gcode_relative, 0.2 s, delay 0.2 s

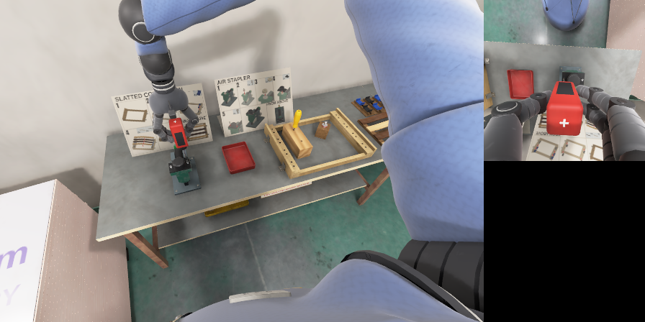R 715 28 330, 2 1 -100, -1 100 1, 36, tips 0 -29 176, 15 29 177, -15 29 177. Base. Head -17 51. Camera 130 -26 852, 60 -18 -78, -29 -96 0

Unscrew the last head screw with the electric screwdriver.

G91 G1 X0.3 Y-14.6 Z8.2 A0.0 B0.0 C0.0 S20.8
